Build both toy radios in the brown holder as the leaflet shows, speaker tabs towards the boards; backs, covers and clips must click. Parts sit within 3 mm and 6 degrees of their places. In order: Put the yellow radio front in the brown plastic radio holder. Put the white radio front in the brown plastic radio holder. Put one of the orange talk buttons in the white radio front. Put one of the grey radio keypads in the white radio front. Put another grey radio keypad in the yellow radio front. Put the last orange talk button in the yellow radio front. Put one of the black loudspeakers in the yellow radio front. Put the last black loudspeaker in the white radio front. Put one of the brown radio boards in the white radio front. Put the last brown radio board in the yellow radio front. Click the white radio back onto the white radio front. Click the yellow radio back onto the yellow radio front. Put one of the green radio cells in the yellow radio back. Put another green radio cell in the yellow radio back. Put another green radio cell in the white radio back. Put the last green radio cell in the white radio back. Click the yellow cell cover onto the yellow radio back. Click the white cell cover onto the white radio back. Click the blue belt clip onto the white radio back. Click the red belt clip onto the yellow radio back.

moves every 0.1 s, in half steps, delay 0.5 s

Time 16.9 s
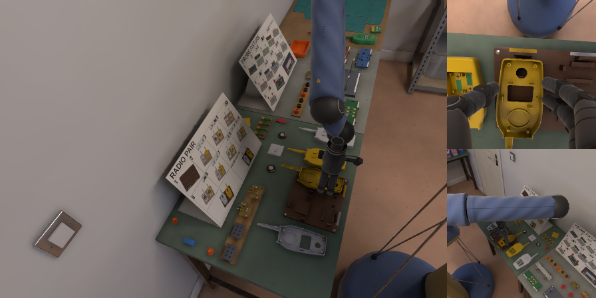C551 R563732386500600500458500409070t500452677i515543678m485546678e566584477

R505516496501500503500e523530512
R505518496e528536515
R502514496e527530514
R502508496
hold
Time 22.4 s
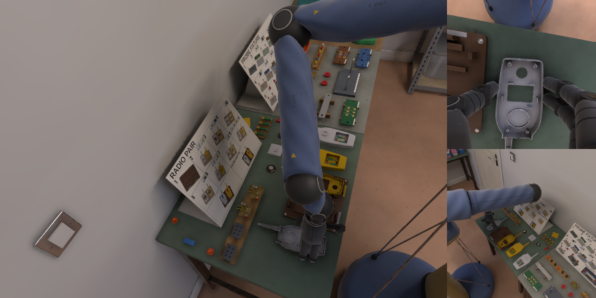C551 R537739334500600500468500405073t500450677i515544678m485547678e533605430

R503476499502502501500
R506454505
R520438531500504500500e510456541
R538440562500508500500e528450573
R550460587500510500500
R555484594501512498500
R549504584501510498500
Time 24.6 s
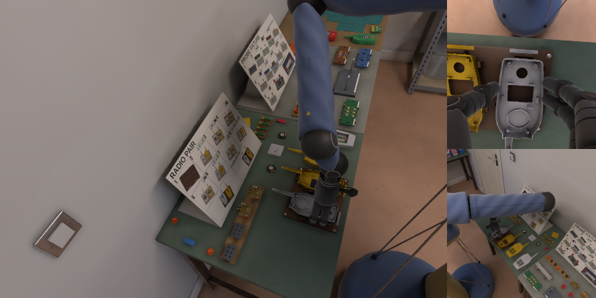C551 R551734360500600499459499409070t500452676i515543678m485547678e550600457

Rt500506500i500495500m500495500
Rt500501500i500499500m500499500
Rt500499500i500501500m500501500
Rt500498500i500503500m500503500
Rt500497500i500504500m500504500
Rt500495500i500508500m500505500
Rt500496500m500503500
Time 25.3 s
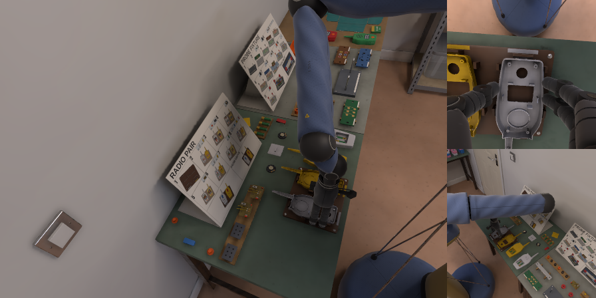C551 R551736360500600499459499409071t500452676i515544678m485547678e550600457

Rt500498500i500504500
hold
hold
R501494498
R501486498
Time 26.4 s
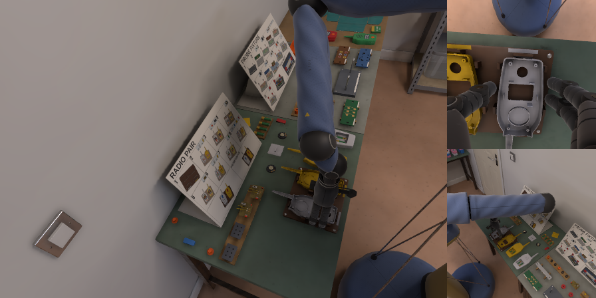C551 R551733360500600499459499409084t500446677i515552678m485552678e550599457

hold
hold
hold
R483488494t500509500i500492500m500491500
R460482486t500512500i500488500m500488500
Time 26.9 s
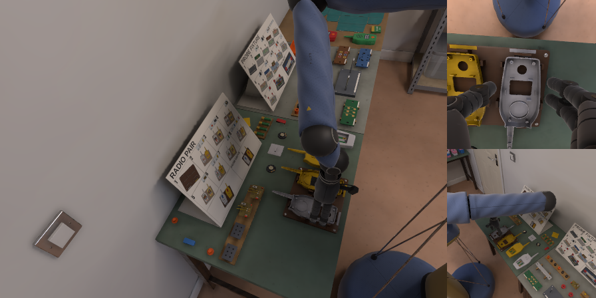C551 R551729360499600499459499409084t500446677i515552678m485552678e549596458

R426484478t500512500i500488500m500488500
R400492471t500512500i500488500m500488500e467482467
R383494464t500512500i500488500m500488500e461482457
R379496464t500512500i500487500m500488500e461486453
R377496463t500512500i500487500m500488500e462490451
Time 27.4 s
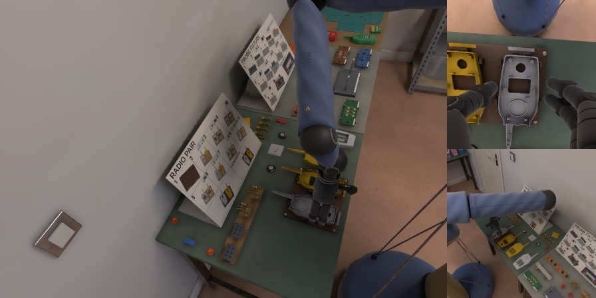C551 R547728359500600499459499409070t500453677i515546678m485546678e547594456

R375496463t500512500i500487500m500488500e460490446
R374496464t500501500i500498500m500499500
R375498463t500504499i500496499m500497499
R375498463t500502500i500499500m500498500e462500431
R375498463t500505499i500496499m500496499e462500426
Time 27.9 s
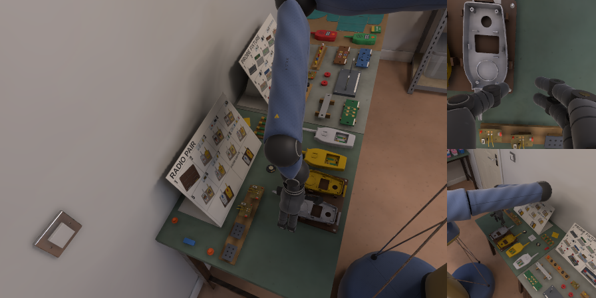C551 R518727351500600499458500409034t500471677i515527678m485528678e537590444

R374496464i500496499e461502419
R379500464502500501500t500499500i500499500m500500501e464504414
R387500466t500501500i500499500m500499500e468508414
R398504470501500503500t500501501m500498501e472512416
R422516477t500501500m500499500
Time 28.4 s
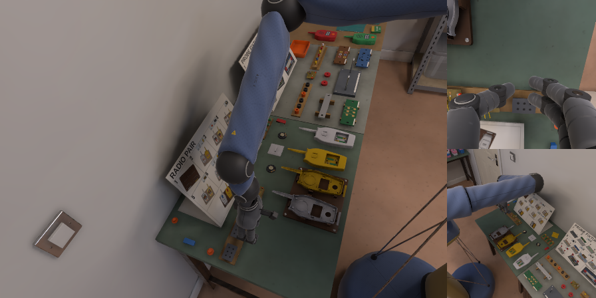C551 R484727341501600499459500409020t500479676i515520678m485521678e526589426

R444526482t500503499i500497499m500497499
R472528492t500501500i500499500m500499500
R490522497t500503499i500498499m500497499
R501512498i500499500
Rt500500501i500500501m500499500
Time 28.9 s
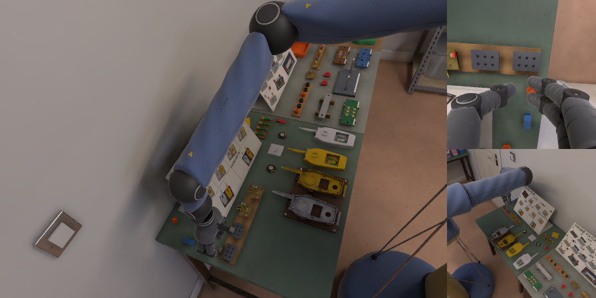C551 R456728333501600500459500409016t500480676i515518678m485519678e519591405

R504498497t500501500i500499500m500499500
Rt500498501i500501501m500501501
hold
hold
R504508497
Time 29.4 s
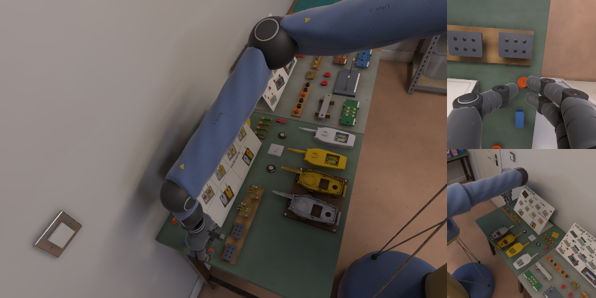C551 R452733332500600500459500409011t500483676i515517677m485517677e518594400

R504518497501500503500
R504522497
R501516498
R502508496500500500500
hold
hold
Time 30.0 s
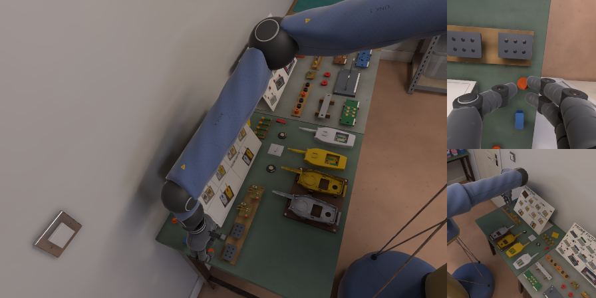C551 R452736332500600500459500409014t500481676i515517678m485518678e518596400

hold
Rt500505500i500494500m500495500
hold
Rt500505500i500494500m500495500
R501498498t500505500i500494500m500495500
Rt500505500i500494500m500495500
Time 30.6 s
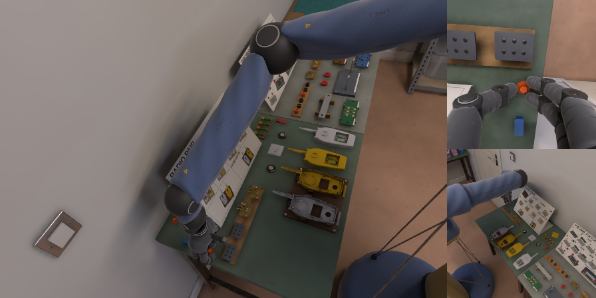C551 R452738332499600500459500409014t500481676i515517678m485518678e519598399

Rt500499500m500494500
Rt500503498i500497498m500497498
Rt500505497i500496497m500497497
R503486499m500498498
R504462500t500506498i500495498m500496498
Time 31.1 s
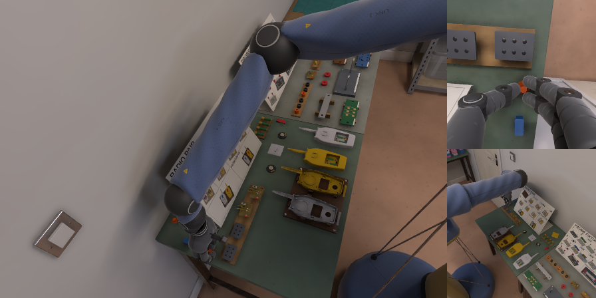C551 R452738332499600500459500409002t500487677i515511679m485512679e519598399

R522442505e499462529
R556434513500502500500e506456557
R593448521501504498500e519470577
R615472526501506498500e528490582
R628492528499508497500e534502583
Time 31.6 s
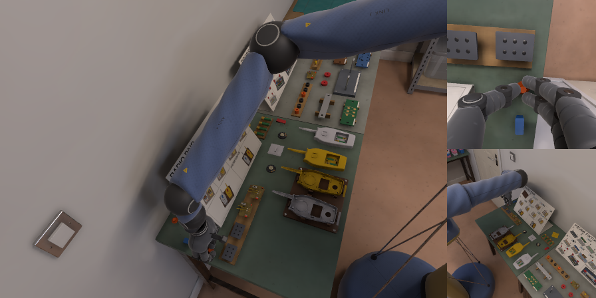C551 R452735332499600500459500409001t500487676i515510679m485512678e519596401

R631498530499508497500e536506579
R631500530501508498500e537510573
R633500530501508498500e538512569
R631500530499508497500e540514566
R631500530500506496500e541516564
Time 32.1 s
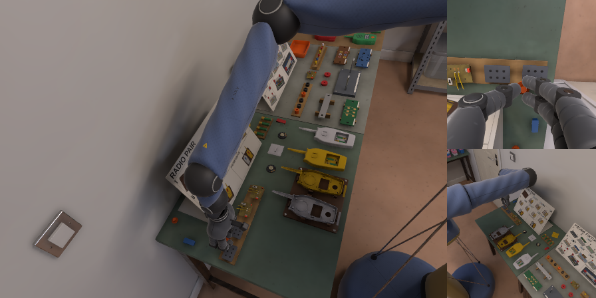C551 R476725338498600500455499411001t500488676i515510679m485512678e524588421

R631500530502506496500e539516559
R631498530501508498500e540512554
R631498530501508498500e539510552
R629498529501508498500e541516551
R624502526501506498500e541524546
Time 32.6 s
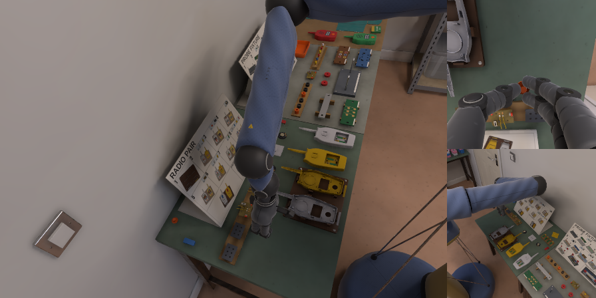C551 R509725346499600500449499414001t500488676i515510679m485512678e534591439

R615506526501506498500e540524541
R593516521e534526531
R567528514e529532522
R540534505e520530513
R517528502499500497500
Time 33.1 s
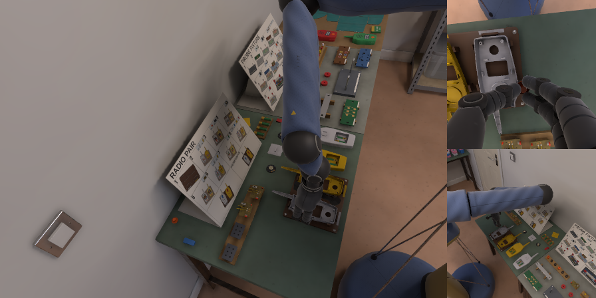C551 R543725354499600500443499418001t500488676i515510679m485512678e544595452

R505518498
hold
R501500498
hold
hold
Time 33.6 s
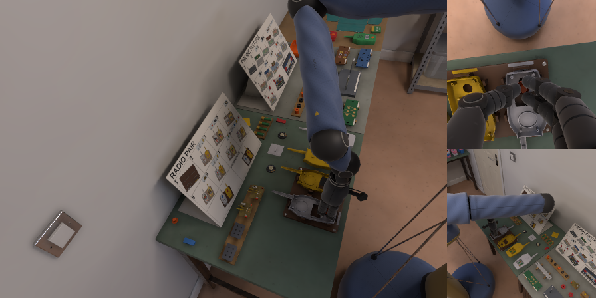C551 R558732358500600500442500418001t500488676i515510679m485512678e550602456

R500502496
R499506493
hold
R502500496
hold
hold
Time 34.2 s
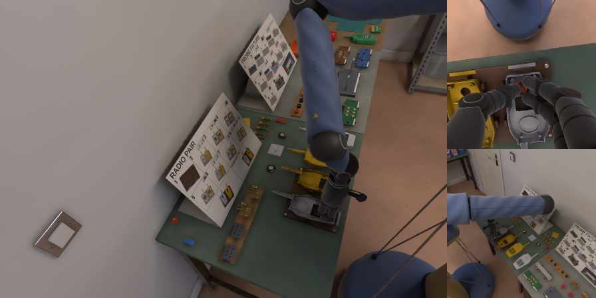C551 R558733358500600500442500418001t500488676i515510679m485512678e550603457

R502498496
R503498495
hold
R504498497
hold
Rt500504499i500495498m500496499
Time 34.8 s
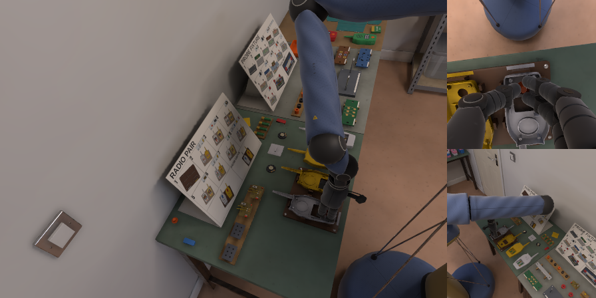C551 R558734358500600500442500418001t500488676i515510679m485512678e550604456

Ri500496498
Rt500502499i500497499m500497499
Rt500499500i500501499m500500499
Rt500498500i500503499m500501499
Rt500498500
Rt500498500i500503500m500501500
Rt500498500
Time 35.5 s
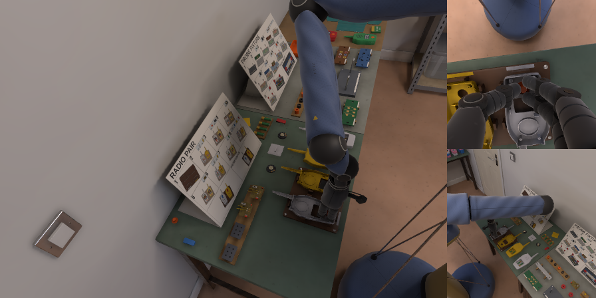C551 R558734357500600500442500418001t500488677i515510679m485512679e550604456

R501494498t500497500
R501488498t500497501
R501484498t500498501
R501484498t500501500i500499500
R501486498
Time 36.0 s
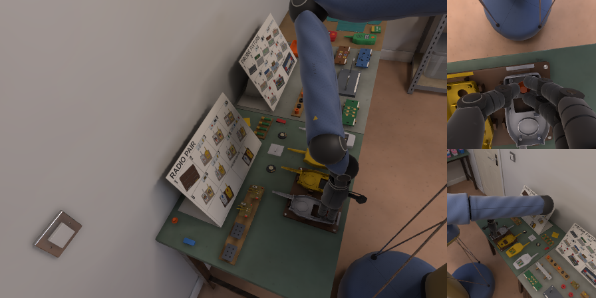C551 R558734357500600500442500418004t500486676i515513678m485513678e550604456

R501490498
hold
hold
hold
R492476494t500491500i500509500m500509500
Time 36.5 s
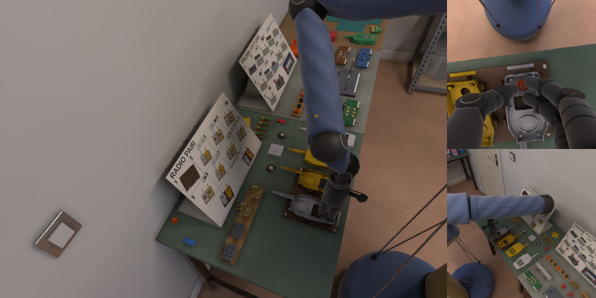C551 R558732357500600500442500418007t500484677i515514678m485513678e550602456

R477456488t500484500i500516500m500516500
R439458478502498501500i500515500e468456479
R403474466503496499500
R379488455503494499500
R374496453503492499500e454484445
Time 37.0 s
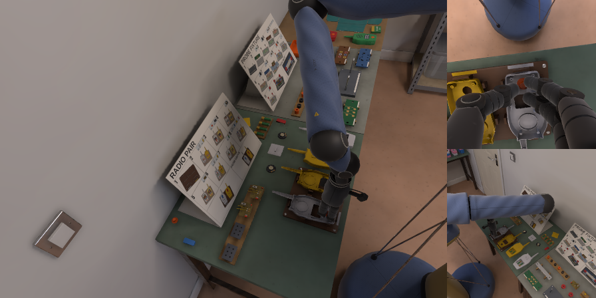C551 R557730357500600500442500418009t500483676i515515678m485515678e549601456

R371498454503492499500e453482439
R368498454502490501500e454482436
R371498454502490501500
R371498454502492501500
R371500454502492501500e460494425
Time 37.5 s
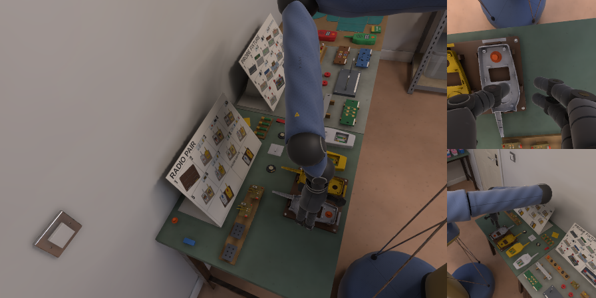C551 R533724349501600501446501416038t500469676i515529678m485529678e538593445

R372500456502492501500e462494422
R378500457502492501500e463496415
R390502461501492503500e469500421
R409506467501494503500
R430512475
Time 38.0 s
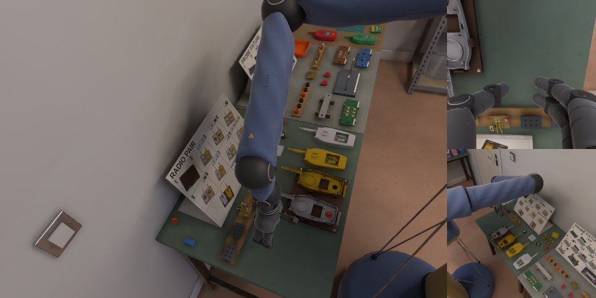C551 R498724337502600503452504412038t500469676i515530678m485529678e526590426

R461518484
R483520494
R498512499
R501504498
hold
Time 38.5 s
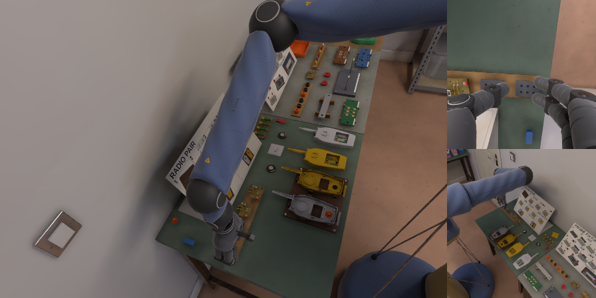C551 R471726328503600504458505410038t500469676i515530678m485529678e519590406

hold
R502508496501498503500
R503518499
R503522499
R501516498
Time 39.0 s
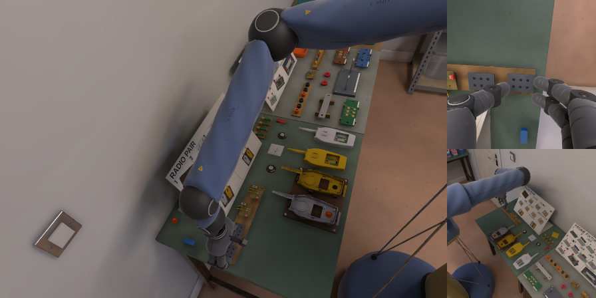C551 R469729327502600504457504410038t500469676i515530678m485529678e519592404

R502510496
R504502497
hold
hold
Rt500504500i500496500m500496500
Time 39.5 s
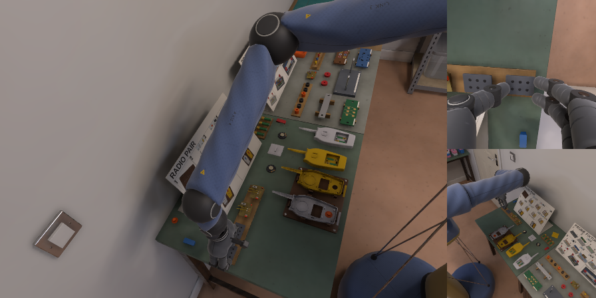C551 R469733327501600504458504409038t500469676i515530678m485529678e519594403

R501498498t500505500i500495500m500495500
Rm500495500
Rt500499500i500495500m500495500
Rt500503499i500499499m500499499
Rt500506498i500497499m500497499
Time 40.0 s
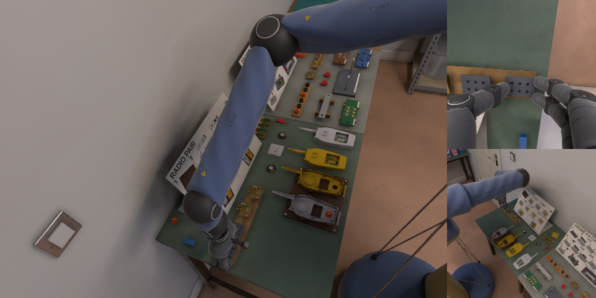C551 R469734327501600504458504409036t500470676i515529678m485529678e519595403

R503496499t500507498
R506478501
R518458505e501474521
R549452519e507468544
R586462533e520476571
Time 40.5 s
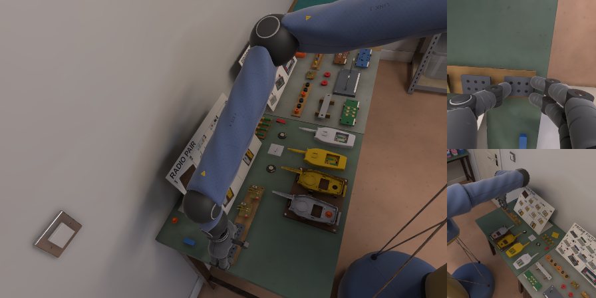C551 R469733327501600504458504409030t500472677i515525677m485525678e519595403

R609480545498500499500e531492588
R619492548e537502589
R624500548498500499500e541506586
R622500547498500499500e543506583
R622500547e545508579
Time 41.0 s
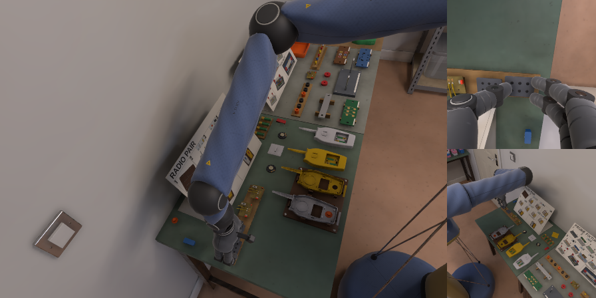C551 R479725331500600504458504409030t500473676i515525678m485525678e521589413

R625498549499500497500e547508578
R625498549496500498500e553508579
R622500547e554510575
R615502544e551512567
R603506540e546514555
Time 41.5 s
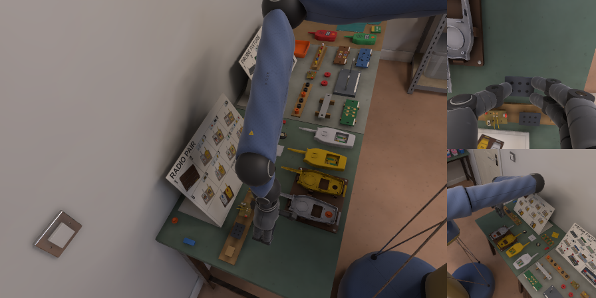C551 R510725345499600502458502409030t500473676i515525678m485525678e531589436

R581514531e540518545
R561524522e534526534
R533526510e523524521
R512524502e512518511
R503514499e505506507
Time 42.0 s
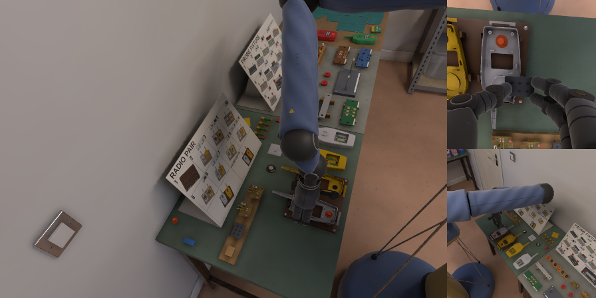C551 R540725357499600500458500409030t500473676i515525678m485525678e544592453

R502504496500500500500e505502507
Re505500507
hold
hold
R501504498
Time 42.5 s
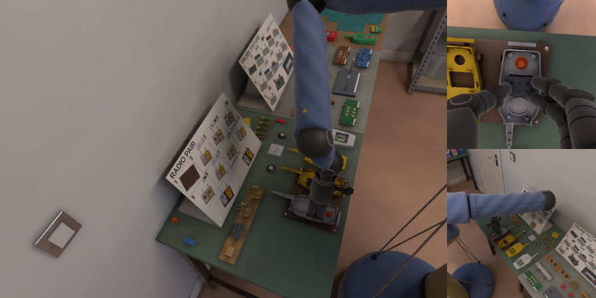C551 R548731360500600500458500409030t500473676i515525678m485525678e548597457

R502508496501500503500
R502506496
hold
hold
hold
Rt500505499m500497499
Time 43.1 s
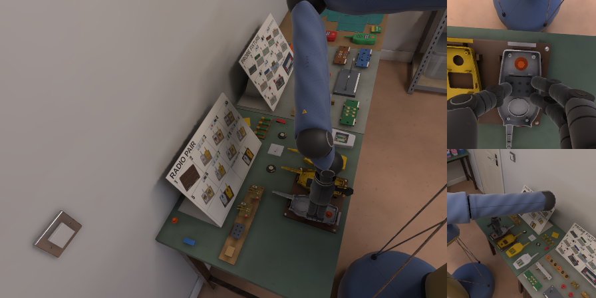C551 R548732360500600500458500409030t500473676i515525678m485525678e549598456

Rt500501499i500500499m500500499
Rt500498500i500503500m500503500
Rt500496500i500504500m500504500
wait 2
R497488496
R491468495
R466458491e488464498
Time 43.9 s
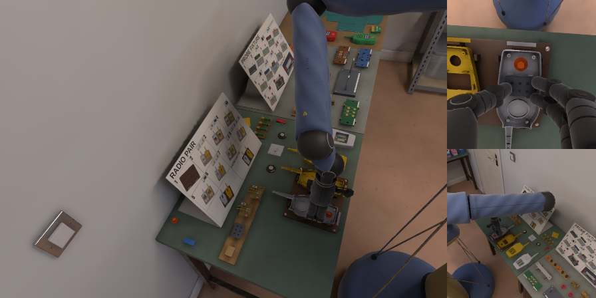C551 R548733360499600500458500409031t500472676i515526678m485526678e549598456

R430464484e475460483
R397476476501500498500e466468469
R381488472502500496500e461478457
R374494473e461486453
R372494472503500499500e460488448
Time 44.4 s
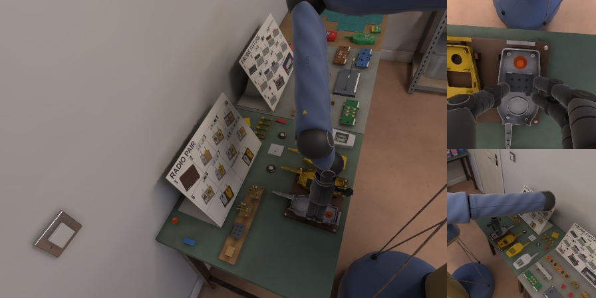C551 R546729360498600500459500409038t500469676i515529678m485529678e547594456

R375494471503500499500e460492443
R375494471e460492439
R379496473502500501500e462496438
R389498476e466498440
R405502480502500501500
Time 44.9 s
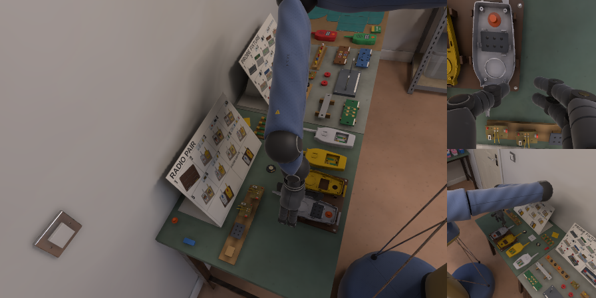C551 R518725354501600501458501409038t500469676i515529678m485529678e537588444

R422506482
R448512487
R474516493
R493516496
hold
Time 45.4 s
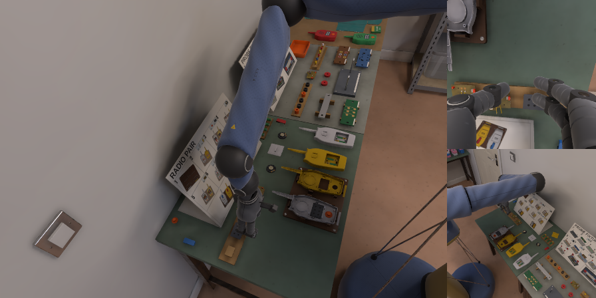C551 R489725348502600503458504409038t500469676i515529678m485529678e528587431

hold
hold
R501508498502500501500
R501520498
R502522496502500501500
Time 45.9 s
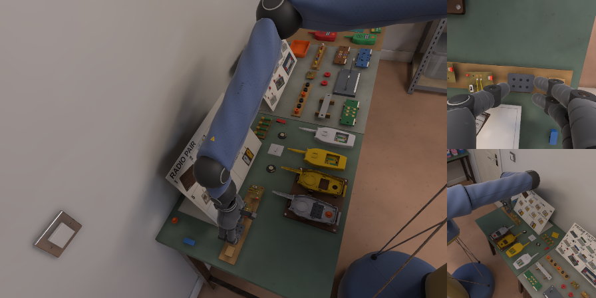C551 R477729346502600503458504409038t500469676i515529678m485529678e525589423

R501516498
R501508498
hold
hold
hold
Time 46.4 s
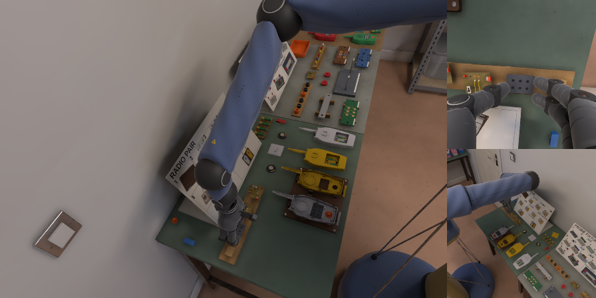C551 R477732346502600504458504409038t500469676i515529678m485529678e525592421

Rt500504500i500496500m500495500
hold
Rt500504500i500496500m500495500
Rt500499500i500496500m500501500
Rt500502500i500499500m500499500
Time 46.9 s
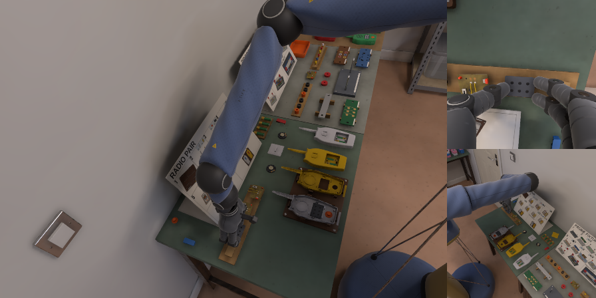C551 R477734346501600504458504409038t500469676i515529678m485529678e525593421

Rt500505498i500498499m500497499
Rt500507498i500497499m500495499
Ri500497499
R505488498
R509468500e501478512
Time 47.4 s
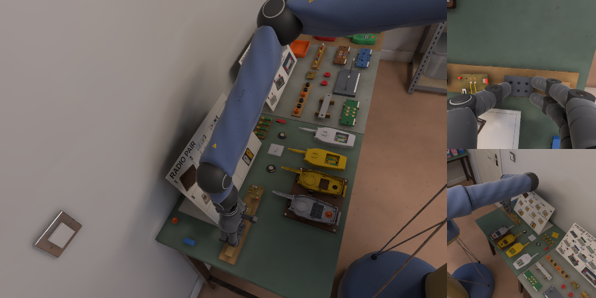C551 R477733346501600504458504409032t500471677i515525678m485526678e525593421

R528454512e506468528
R558456528e520472553
R591470542500500500500e537484577
R607484551497500501500e547492587
R614494554e553500588
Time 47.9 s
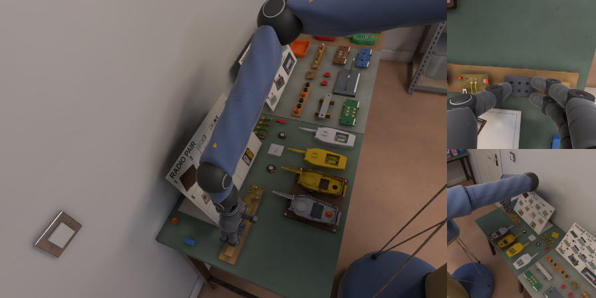C551 R477732346501600504459504409030t500472676i515525678m485525678e525591422

R615500553498500499500e554502582
R615500553e556502579
R613498552498500499500e562504580
R615498553e568504582
R615498553498500499500e571504577
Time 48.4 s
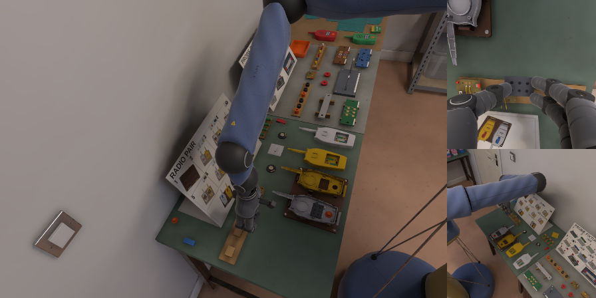C551 R493725354500600504458503409030t500472676i515525678m485525678e532586437

R614498554e575504577
R614500554498500499500e580504573
R609500550e580504571
R599504544e576506562
R581512535e566512550
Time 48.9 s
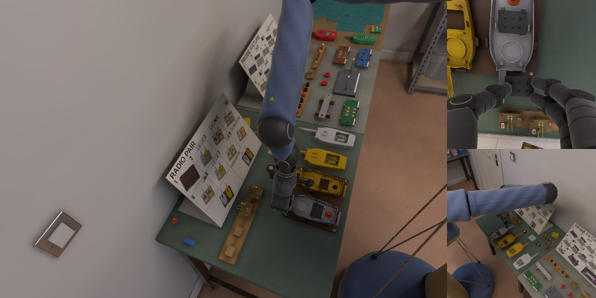C551 R526725370499600502458501409030t500472676i515525678m485525678e551586462

R560522527e554516539
R536526517e538518526
R517524506e520516513
R504516500e511512506
R501506498500500500500e509504505
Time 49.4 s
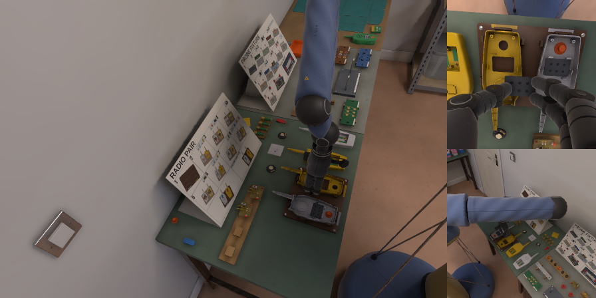C551 R554726384499600500458500409030t500472676i515525678m485525678e569588478

Re508498506
hold
hold
R500504496
R498508495502500501500
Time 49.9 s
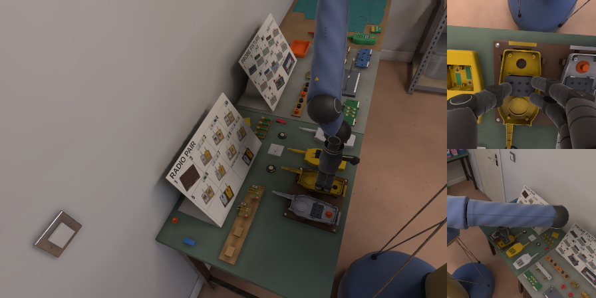C551 R560732387500600500458500409030t500472676i515525678m485525678e574592480

R500506496
hold
hold
hold
Rt500504499i500498500m500497499
